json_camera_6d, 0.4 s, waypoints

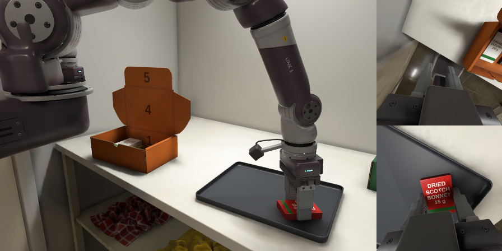R 243 178 615, 9 96 27, 4 27 -96, 54. L -411 -83 982, 1 96 26, 92 9 -37, 31. Base. Camera 362, -1 -96 -27
{"right": {"position": [0.243, 0.178, 0.615], "rotation": [0.995, -0.100, 0.011, 0.037, 0.269, -0.963], "gripper": 0.054}, "left": {"position": [-0.411, -0.083, 0.982], "rotation": [0.382, -0.248, 0.890, 0.924, 0.095, -0.370], "gripper": 0.031}, "base": [0.000, 0.000, 0.000]}

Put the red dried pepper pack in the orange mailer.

{"right": {"position": [0.232, 0.121, 0.619], "rotation": [0.993, -0.101, 0.063, 0.088, 0.261, -0.961], "gripper": 0.052}, "left": {"position": [-0.411, -0.083, 0.982], "rotation": [0.382, -0.247, 0.890, 0.924, 0.094, -0.370], "gripper": 0.031}, "base": [0.000, 0.000, 0.000]}
